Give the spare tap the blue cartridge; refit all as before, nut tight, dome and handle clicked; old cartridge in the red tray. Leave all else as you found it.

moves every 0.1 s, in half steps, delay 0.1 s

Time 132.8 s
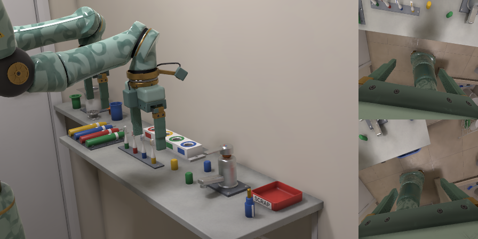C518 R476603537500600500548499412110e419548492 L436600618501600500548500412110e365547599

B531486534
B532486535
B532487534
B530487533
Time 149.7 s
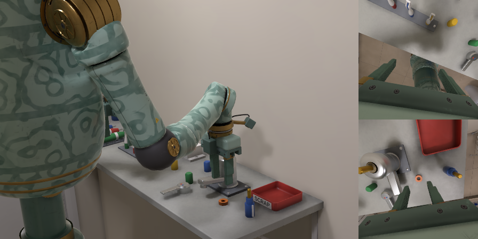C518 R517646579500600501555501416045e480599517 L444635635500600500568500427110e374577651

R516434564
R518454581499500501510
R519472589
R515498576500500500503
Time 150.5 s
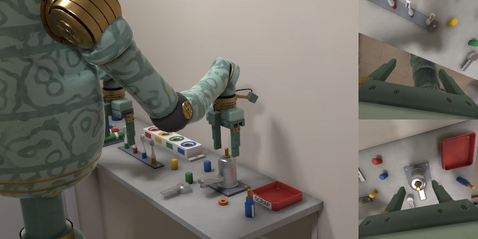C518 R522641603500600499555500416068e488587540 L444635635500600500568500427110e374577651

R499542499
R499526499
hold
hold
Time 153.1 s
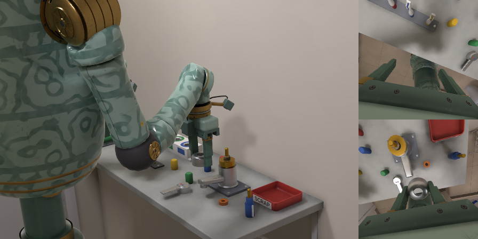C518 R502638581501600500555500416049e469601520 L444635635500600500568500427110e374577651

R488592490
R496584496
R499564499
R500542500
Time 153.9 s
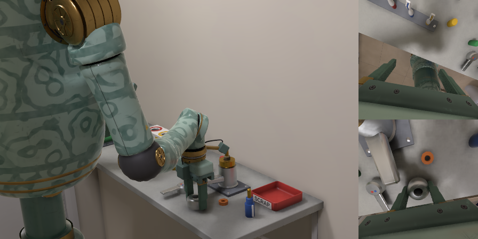C518 R499665577500600500554500416049e472602511 L444635635500600500568500427110e374577651

R500500500
hold
R500500500500500500519
hold
hold
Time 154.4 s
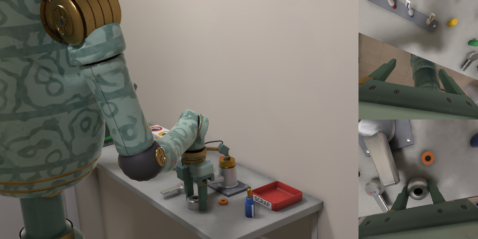C518 R499665577500600500554500416055e472602511 L444635635500600500568500427110e374577651

hold
R500496500
R499476499500506500500
R499450499500514500500
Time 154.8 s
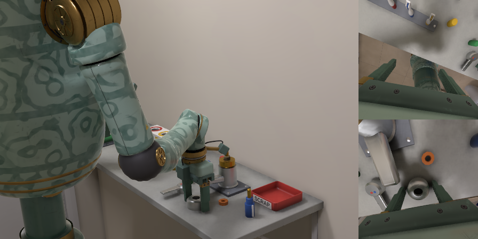C518 R499664577500600500554500416068e472602511 L445635635500600500568500427110e374577651

R500422500500522500500
R503406503500530500500
R515402516500542500500e466498555
R531410531499552501495e479486581
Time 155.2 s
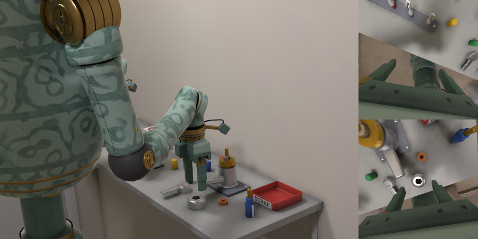C518 R499647578500600501537501407068e466602514 L444635635500600500568500427110e374577651

R550432552499560501500e513474591
R563456569497566500494e540464588
R569472578499568499500e553456584
R567482577500568500500e556450576
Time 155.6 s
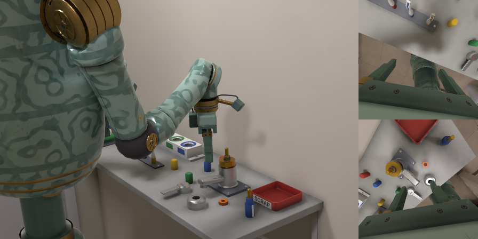C518 R511635590500600499492499400060e468598532 L444635635500600500568500427110e374577651

R557504565501570499500
R542526549501570499500
R523546528501562499500
R508556509501552499500
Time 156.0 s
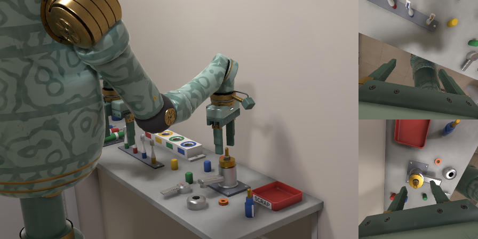C518 R522637603500600499444499417060e478588545 L445635635500600500568500427110e374577651

R500552500501534499500
R499538499501516499500
R500518500
R500506500
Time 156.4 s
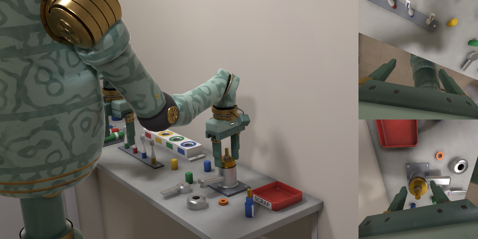C518 R522647603500600499428500431060e480587545 L445635635500600500568500427110e374577651

hold
hold
hold
R500498497500500500460
R500498497500500500460
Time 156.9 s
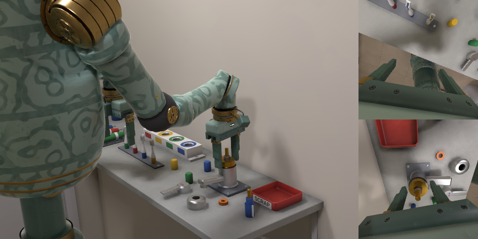C518 R522647603500600500428500430058e480587545 L445635635500600500568500427110e374577651

R500500500500500500460
R499500499500500500490
R499500499500494500490
R499500499500468500490
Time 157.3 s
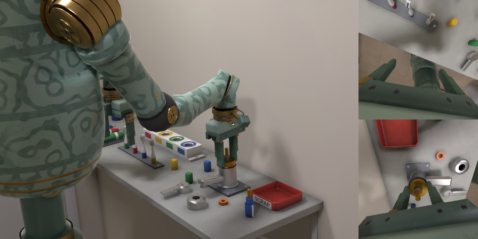C518 R522647603500600500428500430043e480587545 L445635635500600500568500427110e374577651

R499500499500438500500
R499500499500410500500e525500483
R500500500500396500500
R500498500500392500500
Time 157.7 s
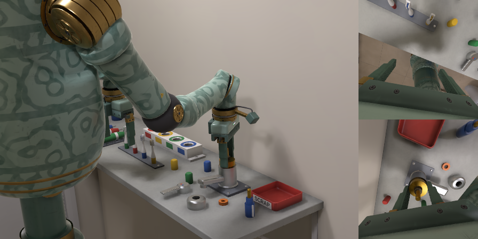C518 R522647603500600500471500404043e483587543 L445635635500600500568500427110e374577651

R500498500501392499500
R500498500501390499500
R500498500500390500500
R500498500500392500500
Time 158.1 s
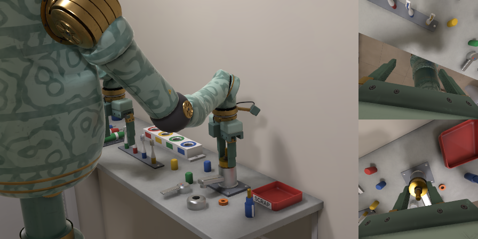C518 R522647603500600500550500413043e488587540 L445635635500600500568500427110e374577651

R500498500501392499500
R500498500501392499500
R500498500500390500500
R500498500500390500500
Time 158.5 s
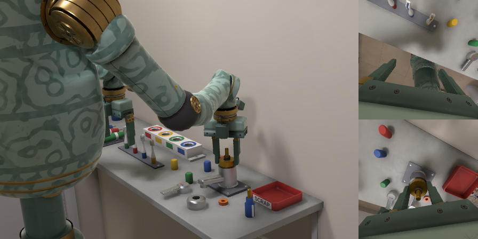C518 R522647603500600500597500476043e492585538 L445635635500600500568500427110e374577651

R500498500501392499500
R500498500500392500500
R500498500500390500500
R500498500501390499500
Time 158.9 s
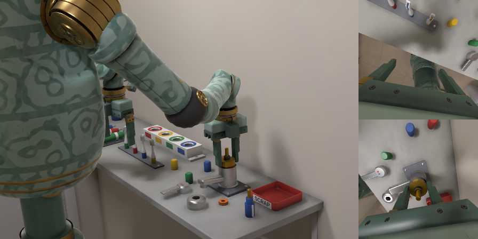C518 R522647603500600500585500553043e496583537 L445635635500600500568500427110e374577651

R500498500501392499500
R500498500501392499500
R500498500501390499500
R500498500501390499500
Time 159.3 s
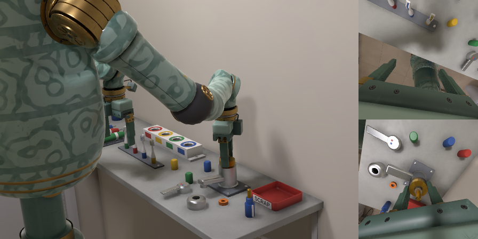C518 R522647603500600500519501598043e499581536 L445635635500600500568500427110e374577651

R500498500501392499500
R499498501501392499500
R499498501501392499500
R499498501501404499500
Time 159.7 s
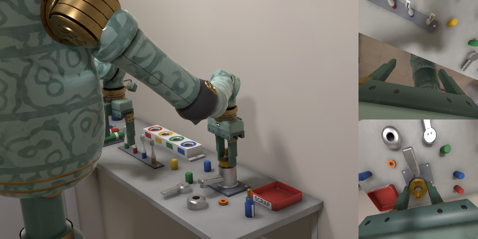C518 R522647603500600499442500582043e502579536 L445635635500600500568500427110e374577651

R499498501500422500500
R499498501500454500500
hold
hold
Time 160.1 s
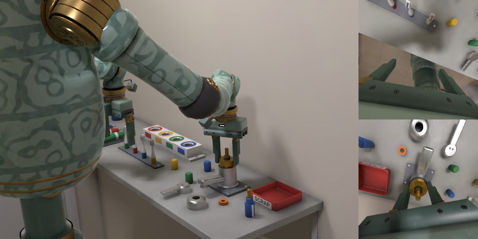C518 R522647603500600499412500547043e503578535 L445635635500600500568500427110e374577651

hold
R499498501500498500510
R499498501500502500500
R500500500500532500500
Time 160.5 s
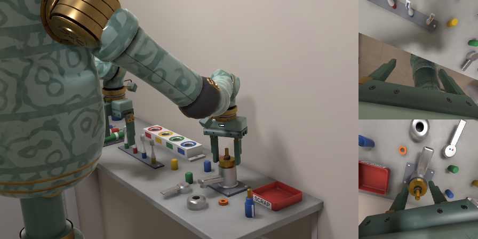C518 R522647603500600500411500546053e503578535 L445635635500600500568500427110e374577651

R501500499500566500500
R500500497500590500500
R499500499500602500500
R499500499500608500500
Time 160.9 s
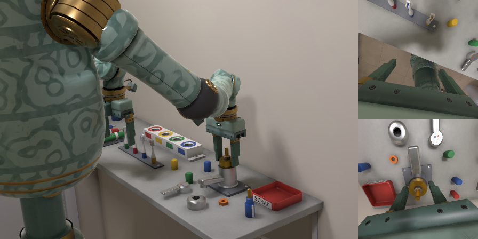C518 R522647603500600500445500584053e502579536 L445635635500600500568500427110e374577651

R500498500500608500500
R500498500500608500500
R500500500500610500500
R499500499500610500500
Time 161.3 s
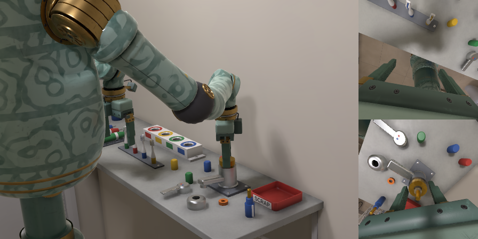C518 R522647603500600500523500597053e500581536 L445635635500600500568500427110e374577651

R499500499500608500500
R500500500500608500500
R500500500500610500500
R499498499500610500500
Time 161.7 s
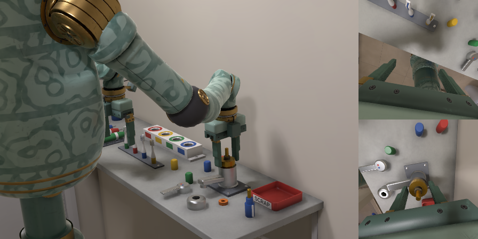C518 R522647603500600500586500550053e497583537 L445635635500600500568500427110e374577651

R499498499500608500500
R500500500500608500500e488504505
R500500500500608500500
R501500499500608500500
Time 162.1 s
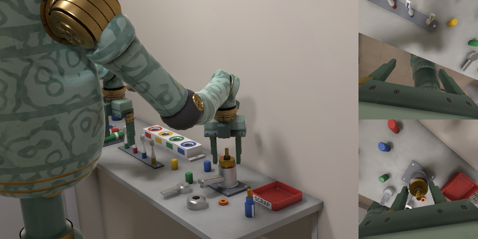C518 R522647603500600500596500472053e494585538 L444635635500600500568500427110e374577651

R499500499501608501500
R499498499501610501500
R499498499499610501500
R499500499499608501500
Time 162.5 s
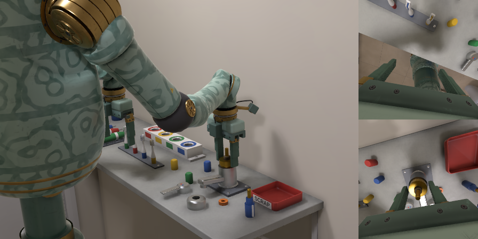C518 R522647603500600500546500411053e489586539 L444635635500600500568500427110e374577651

R500500500500608500500
R500500500500608500500
R499500499500606500500e480502510
R499498499500596500500
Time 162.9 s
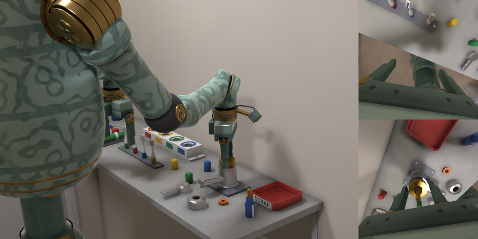C518 R522647603499600500468500405053e484587542 L445635635500600500568500427110e374577651

R500498500500578500500
R500500500500544500500
R500500500499516499500
hold
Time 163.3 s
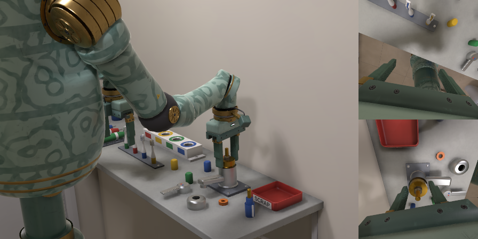C518 R522647603500600500428500430053e481587544 L444635635500600500568500427110e374577651

hold
R499498499500498500483
hold
hold
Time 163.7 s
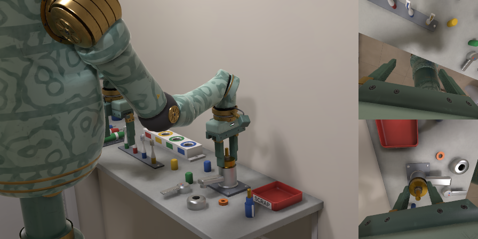C518 R522647603500600500428500430043e480587545 L445635635500600500568500427110e374577651

hold
R499500499500494500500
R499498499500468500490
R499498499500438500500
R500498500500412500500
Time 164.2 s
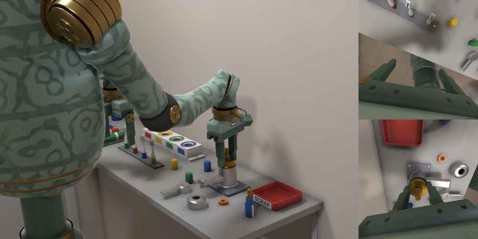C518 R522647603500600500440500420043e481587544 L445635635500600500568500427110e374577651

R500498500500398500500e529498481
R500498500501392499500
R499498499501392499500
R499498499501392499500
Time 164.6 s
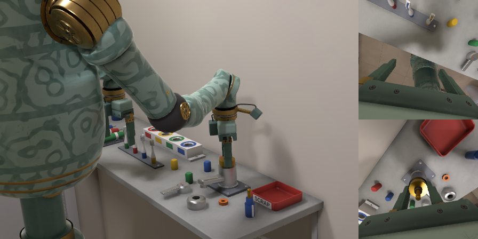C518 R522647603500600500511500401043e486587541 L445635635500600500568500427110e374577651

R499498499500390500500
R500498500500390500500
R500498500500392500500
R500498500500392500500
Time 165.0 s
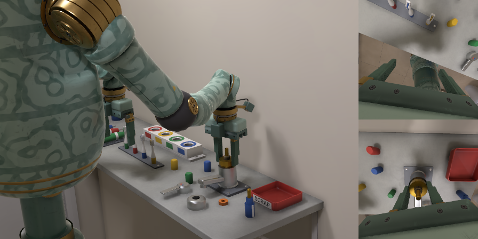C518 R522647603500600500580500440043e491586539 L444635635500600500568500427110e374577651

R500498500500392500500
R500498500500390500500
R500498500500390500500
R500498500500392500500
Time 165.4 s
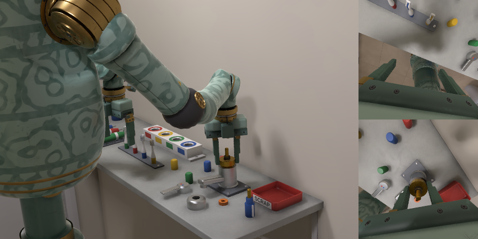C518 R522647603500600500599500516043e495584537 L444635635500600500568500427110e374577651

R500498500501392499500
R500498500501390499500
R500498500500390500500
R500498500501390499500
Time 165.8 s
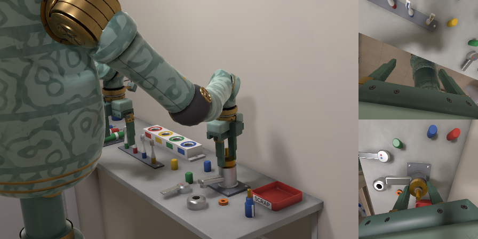C518 R522647603500600500556500583043e498582536 L445635635500600500568500427110e374577651

R500498500501392499500
R500498500501392499500
R500498500501392499500
R500498500501390499500
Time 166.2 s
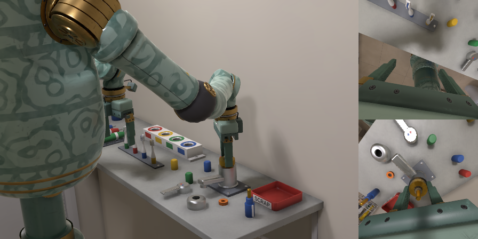C518 R522647603500600500479500598043e501580536 L445635635500600500568500427110e374577651

R501498501501392499500
R501498501501404499500
R501498501501422499500
R501498501501454499500
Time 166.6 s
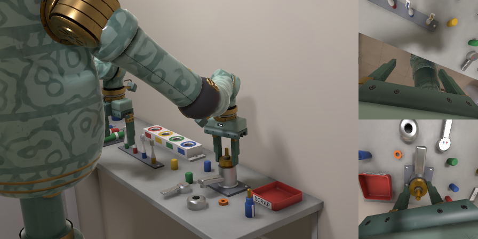C518 R522647603500600500418500558043e503578535 L444635635500600500568500427110e374577651

hold
hold
hold
R499498501500498500510
R499498501500502500500
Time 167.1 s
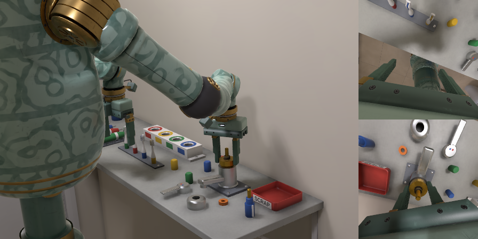C518 R522647603500600500411500546043e504578535 L444635635500600500568500427110e374577651

R500498500500532500500
R500498500501566499500
R500500500500590500500
R499500499500602500500
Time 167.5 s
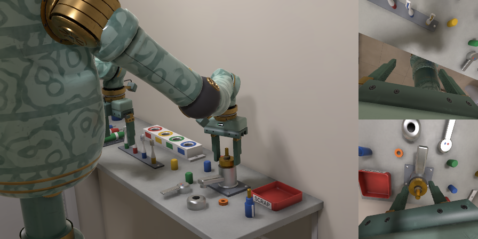C518 R522647603500600500424500565053e503578535 L445635635500600500568500427110e374577651

R499500499500608500500
R500500500500608500500
R500500500500610500500
R499500499500610500500
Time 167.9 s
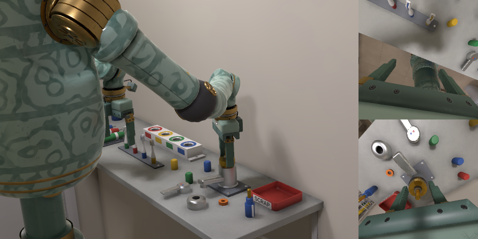C518 R522647603500600500492500600053e501580536 L445635635500600500568500427110e374577651

R499498499500608500500
R501498499500608500500
R500500500500608500500
R499500499500610500500
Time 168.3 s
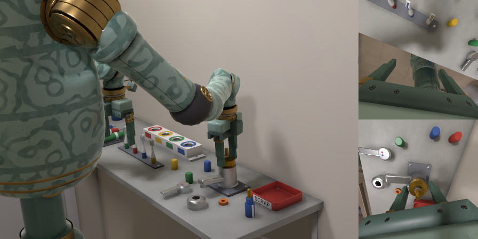C518 R522647603500600500567500574053e499582536 L445635635500600500568500427110e374577651

R499500499500610500500
R499500499501608501500
R500500500500608500500
R500498500500610500500
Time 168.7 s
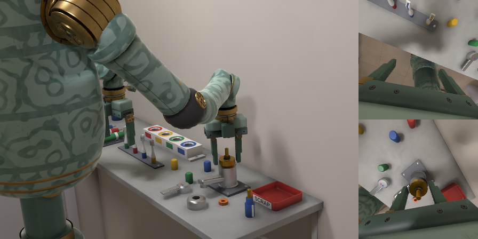C518 R522647603500600500600500503053e495584537 L444635635500600500568500427110e374577651

R499500499500610500500e486506505
R499500499500608500500
R500498500500608500500
R501498499500608500500
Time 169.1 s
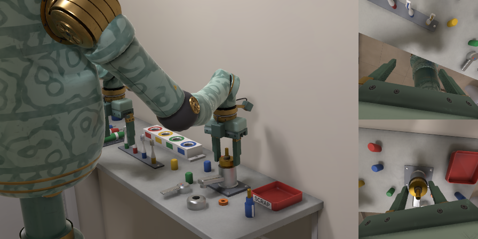C518 R522647603500600500571500429053e491586538 L445635635500600500568500427110e374577651

R499500499501608501500
R499500499501608501500
R500500500499610501500
R500500500499606501500e480502513
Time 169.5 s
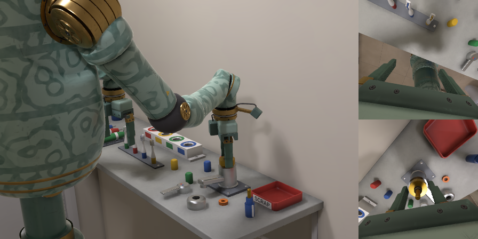C518 R522647603500600501498501400053e486587541 L444635635500600500568500427110e374577651

R500498500500594500500
R499498499499578499500
R499498499499546499500
R499500499500516500500
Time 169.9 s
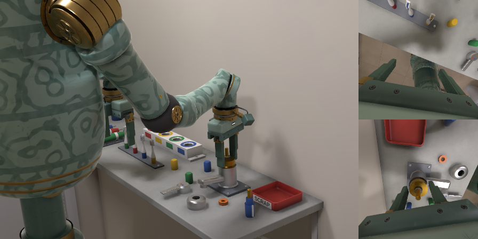C518 R522647603500600500434500425053e481588544 L445635635500600500568500427110e374577651

R500500500
hold
R501498499500500500483
hold
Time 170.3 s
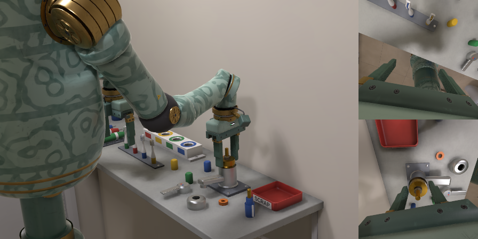C518 R522647603500600500428500430053e481588544 L445635635500600500568500427110e374577651

R500498500499494499500
R500498500500468497500
R500498500501438499500
R499498501500412500500
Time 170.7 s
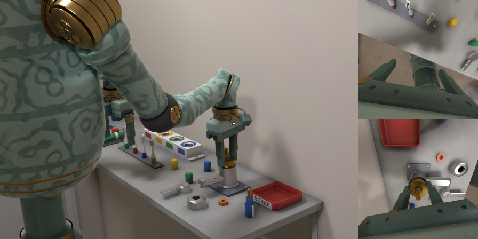C518 R522647603500600500435500424043e481588544 L445635635500600500568500427110e374577651

R499498501501398499490e529496481
R497498500501392499500
R499498499501390499500
R497498500500390500500
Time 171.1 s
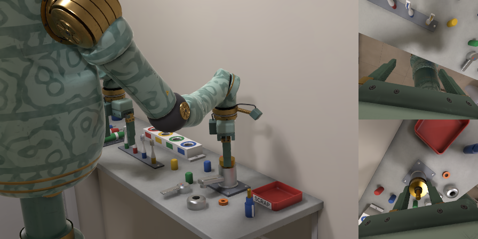C518 R522647603500600500501500400043e487587541 L445635635500600500568500427110e374577651

R499498499500392500500
R499498499500392500500
R499498499500392500500
R499498499500390500500
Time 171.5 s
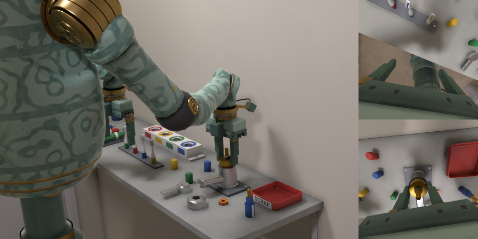C518 R522647603500600500573500432043e491585539 L445635635500600500568500427110e374577651

R499498499500390500500
R499498499500392500500
R499498499500392500500
R500498497500390500500
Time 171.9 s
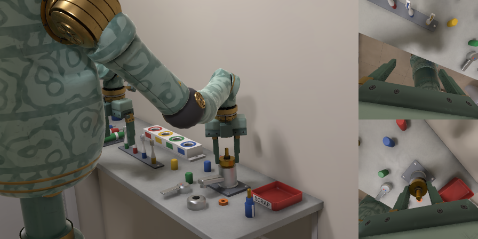C518 R522647603500600500600500506043e495584537 L445635635500600500568500427110e374577651

R501498499500390500500
R501498499500392500500
R501498499501392499500
R501498499501390499500
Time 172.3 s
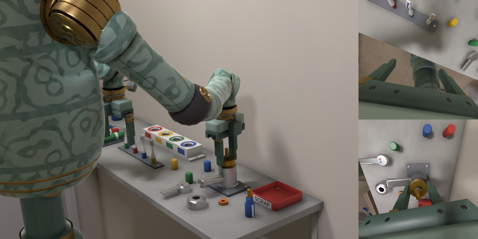C518 R522647603500600500564500577043e499582536 L444635635500600500568500427110e374577651

R501498499500390500500
R503498500501392499500
R501498501501392499500
R501498501501390499500
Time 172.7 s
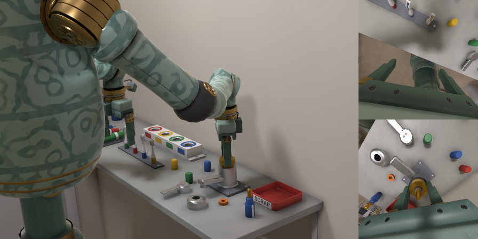C518 R522647603500600500489500599043e501580536 L444635635500600500568500427110e374577651

R501498501501392499500
R501498501501404499500
R501498501501422499500
R501498501501454499500
